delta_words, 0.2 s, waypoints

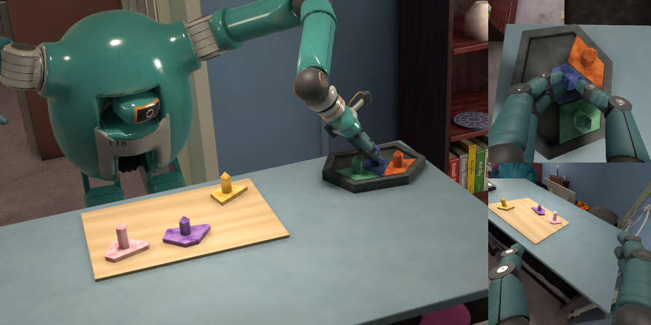R -637 573 1533, 68 31 -67, -60 -31 -74, 126, tips 0 -75 146, 12 74 147, -12 74 147. L 225 742 1575, 56 81 19, 27 3 -96, 13, tips 0 16 146, 12 -16 148, -12 -12 147. Base. Camera 799, -4 43 90, 100 9 0

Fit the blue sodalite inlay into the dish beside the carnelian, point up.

Ri500500500m500500500 L right 0 open 3t500502500i500498500m500497500 B500500500
